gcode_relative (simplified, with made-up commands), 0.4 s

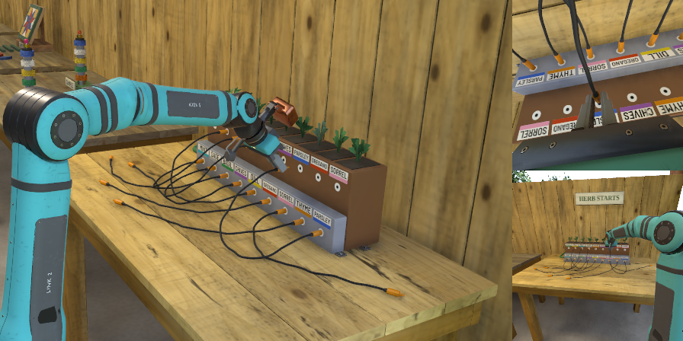R 759 301 996, 65 11 -75, -16 99 0, 12. Base. Camera -48 -1141 1547, 43 84 -32, 90 -44 5

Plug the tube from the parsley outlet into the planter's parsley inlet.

G91 G1 X16.9 Y1.9 Z-3.4 A0.0 B0.1 C-1.0 S0.4
